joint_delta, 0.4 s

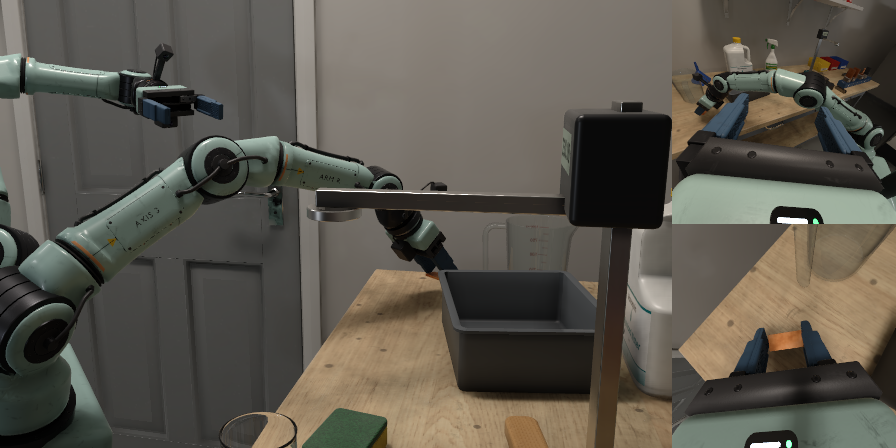R joints -30 56 -45 54 25 33 167, 668 -113 55, 65 5 -76, 7 -100 0, 47. L joints -28 -18 -24 110 53 71 84, 273 94 353, 19 -96 -19, -98 -19 -3, 94. Torso joints 299. Camera -93 -1034 401, 49 84 -21, 86 -51 -1

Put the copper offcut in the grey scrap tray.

R479495459496534527486490 L500500500500500500500500
